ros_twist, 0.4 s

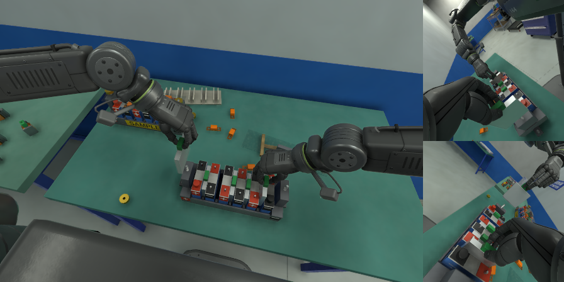R 355 -82 996, 0 0 -100, 5 100 0, 7, tips 13 28 105, 21 48 106, 6 49 105, -8 36 47, -18 35 43. L 357 139 1100, 0 0 -100, 1 100 0, 7, tips 13 -29 104, 20 -49 105, 6 -49 105, -9 -35 47, -18 -35 43. Base. Head 12 55. Camera 124 15 1467, 56 12 -82, 21 -98 0

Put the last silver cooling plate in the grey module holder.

right_twist: {linear: {x: 0.000, y: -0.001, z: -0.059}, angular: {x: 0.00, y: 0.00, z: 0.00}}
right_gripper: {position: 0.000}
right_thumb: {thumb_x: -0.003, thumb_y: -0.008, thumb_z: 0.003}
right_index: {index_x: 0.001, index_y: 0.003, index_z: 0.003}
right_middle: {middle_x: 0.000, middle_y: 0.000, middle_z: 0.000}
right_ring: {ring_x: 0.000, ring_y: 0.000, ring_z: 0.000}
right_little: {little_x: 0.000, little_y: 0.000, little_z: 0.000}
left_twist: {linear: {x: 0.000, y: 0.000, z: 0.000}, angular: {x: 0.00, y: 0.00, z: 0.00}}
left_gripper: {position: 0.000}
left_thumb: {thumb_x: 0.000, thumb_y: 0.000, thumb_z: 0.000}
left_index: {index_x: 0.000, index_y: 0.000, index_z: 0.000}
left_middle: {middle_x: 0.000, middle_y: 0.000, middle_z: 0.000}
left_ring: {ring_x: 0.000, ring_y: 0.000, ring_z: 0.000}
left_little: {little_x: 0.000, little_y: 0.000, little_z: 0.000}
cmd_vel: {linear: {x: 0.000, y: 0.000}, angular: {z: 0.000}}
head: {pan: 0.00, tilt: 0.00}
